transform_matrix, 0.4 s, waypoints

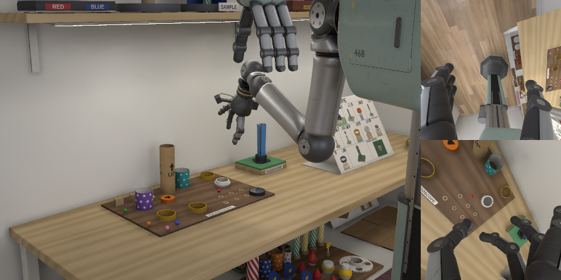R 156 -665 220, 12 -36 -92, -17 -93 34, 72, tips 0 -46 145, 23 104 128, 0 44 147, -23 -15 133. L 476 100 552, 0 0 -100, 0 -100 0, 126, tips 0 76 145, 23 -74 147, 0 -74 147, -23 -74 147. Base. Camera 894 872 634, -38 -89 -25, -92 39 0
right matrix: 0.977 -0.172 0.125 0.156 -0.117 -0.925 -0.361 -0.665 0.178 0.338 -0.924 0.220; gripper: 0.072; thumb: 0.000 -0.046 0.145; index: 0.023 0.104 0.128; middle: 0.000 0.044 0.147; ring: -0.023 -0.015 0.133
left matrix: 1.000 0.000 -0.003 0.476 0.000 -1.000 0.002 0.100 -0.003 -0.002 -1.000 0.552; gripper: 0.126; thumb: 0.000 0.076 0.145; index: 0.023 -0.074 0.147; middle: 0.000 -0.074 0.147; ring: -0.023 -0.074 0.147
base: 0.000 0.000 0.000

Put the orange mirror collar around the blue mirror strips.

right matrix: 0.870 -0.458 0.186 0.274 -0.344 -0.831 -0.438 -0.594 0.355 0.317 -0.880 0.194; gripper: 0.073; ring: -0.023 -0.020 0.124
left matrix: 1.000 0.000 -0.002 0.475 0.000 -1.000 0.001 0.100 -0.002 -0.001 -1.000 0.553
